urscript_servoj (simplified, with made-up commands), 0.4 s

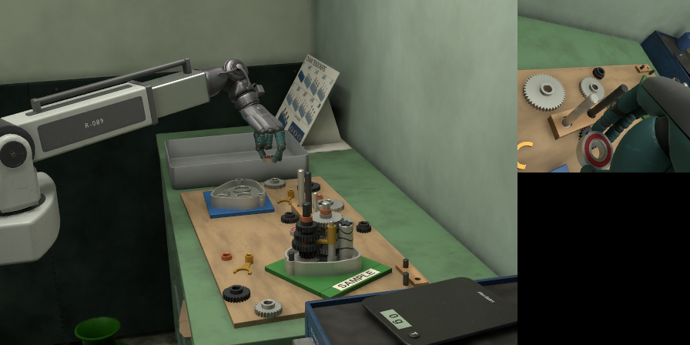R joints -26 96 138 -36 -89 79, 679 190 159, 0 0 -100, 59 -81 0, 33, tips 15 20 122, 23 68 123, 6 68 122, -8 29 64, -17 31 56. Torso joints 680. Base. Camera 305 -1556 695, 18 93 -31, 98 -20 -4
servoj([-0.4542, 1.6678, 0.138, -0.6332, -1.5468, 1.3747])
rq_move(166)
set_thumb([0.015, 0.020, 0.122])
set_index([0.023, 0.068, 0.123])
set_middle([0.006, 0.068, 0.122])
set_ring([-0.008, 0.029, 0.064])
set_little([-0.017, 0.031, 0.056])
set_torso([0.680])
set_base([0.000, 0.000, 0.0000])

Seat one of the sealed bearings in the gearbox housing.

servoj([-0.5996, 1.6221, 0.137, -0.6365, -1.5972, 1.5173])
rq_move(207)
set_thumb([0.016, 0.031, 0.120])
set_index([0.023, 0.061, 0.121])
set_middle([0.006, 0.063, 0.121])
set_ring([-0.008, 0.029, 0.063])
set_little([-0.016, 0.031, 0.057])
set_base([0.000, 0.000, 0.0001])
